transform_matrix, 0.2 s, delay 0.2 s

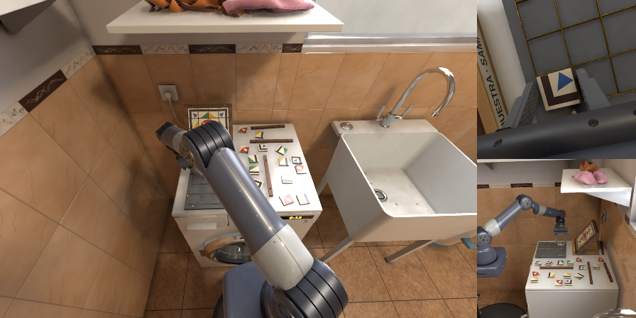R 581 256 34, -2 -38 -93, -100 7 0, 53. Base. Camera 20 146 711, 66 -7 -75, -11 -99 0
matrix: -0.068 -0.997 -0.022 0.581 -0.924 0.071 -0.375 0.256 0.376 -0.005 -0.927 0.034; gripper: 0.053
base: 0.000 0.000 0.000

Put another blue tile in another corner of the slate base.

matrix: -0.051 -0.999 -0.016 0.582 -0.928 0.054 -0.368 0.251 0.369 -0.004 -0.930 0.050
